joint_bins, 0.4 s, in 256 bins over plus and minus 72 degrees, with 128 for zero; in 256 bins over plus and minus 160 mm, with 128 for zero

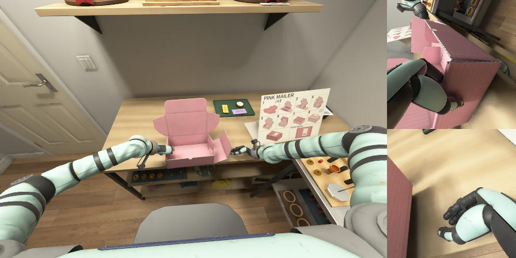R joints 59 61 -115 85 72 16 104, 432 -253 26, 3 88 -47, 75 -34 -57, 14, tips 13 26 105, 18 52 105, 3 53 105. L joints 35 46 -59 102 68 -44 -29, 427 108 70, 38 1 -92, -6 100 -1, 4, tips 11 -28 104, 14 -45 105, 4 -45 105. Torso joints 399. Base. Head -4 49. Camera 75 -5 677, 64 -4 -77, -6 -100 0

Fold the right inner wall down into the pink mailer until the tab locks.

128 128 128 128 128 128 128 47 128 128 128 128 128 128 128 128 128 126 129 126 126 128 134 118 0 128 128 128 128 128 128 128 128 128 128 128 128 128 128 128
